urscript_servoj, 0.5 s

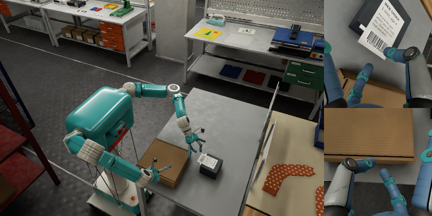R joints 125 47 -147 97 -155 -40 21, 486 -138 953, -2 67 -74, 72 -51 -47, 13, tips 0 -13 123, 93 0 112, 0 13 123, -91 0 113. L joints 77 47 -71 90 -123 56 60, 635 144 922, 61 -22 -76, 77 -7 64, 27, tips 0 20 123, 96 0 109, 0 -20 123, -95 0 110. Torso joints 397. Base. Camera 892 -790 2131, -36 66 -66, 89 46 -3
servoj([2.1828, 0.8256, -2.5633, 1.6885, -2.7062, -0.7053, 0.3699]) # right
rq_move(229) # right
set_thumb([0.000, -0.013, 0.123]) # right
set_index([0.093, 0.000, 0.112]) # right
set_middle([0.000, 0.013, 0.123]) # right
set_ring([-0.091, 0.000, 0.113]) # right
servoj([1.3506, 0.8232, -1.2418, 1.5766, -2.1465, 0.9842, 1.0416]) # left
rq_move(201) # left
set_thumb([0.000, 0.020, 0.123]) # left
set_index([0.096, 0.000, 0.109]) # left
set_middle([0.000, -0.020, 0.123]) # left
set_ring([-0.095, 0.000, 0.110]) # left
set_torso([0.397])
set_base([0.000, 0.000, 0.0000])

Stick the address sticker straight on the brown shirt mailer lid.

rq_move(230) # right
set_index([0.096, 0.000, 0.108]) # right
set_middle([0.000, 0.012, 0.123]) # right
set_ring([-0.095, 0.000, 0.109]) # right
servoj([1.3405, 0.7977, -1.2479, 1.5466, -2.1619, 0.9703, 1.0404]) # left
set_index([0.097, 0.000, 0.108]) # left
set_ring([-0.097, 0.000, 0.108]) # left
